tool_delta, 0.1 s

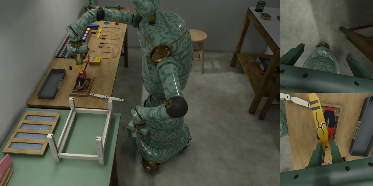R -351 828 1251, 0 100 -1, -96 0 -29, 21. L 20 1102 883, 1 100 0, -88 1 47, 110. Base. Camera 1768, 1 65 76, 100 -2 0

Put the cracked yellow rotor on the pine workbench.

R497490474500500492495 B500500500
